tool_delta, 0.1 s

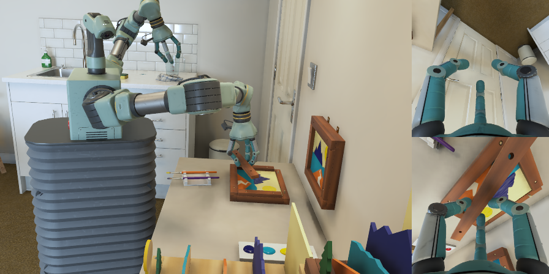R 158 489 1236, 15 99 1, 97 -15 21, 31, tips 0 -27 147, 21 12 146, -17 11 146. L -145 201 1705, 37 91 17, -84 24 49, 47, tips 0 32 147, 27 -16 146, -27 -16 146. Base. Camera 593, 1 31 95, 100 -4 0

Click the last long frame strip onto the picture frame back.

R497555532508500519485t500506498i497499499m505496498 L500500500500500500499t500500500i500500500m500500500 B500500500
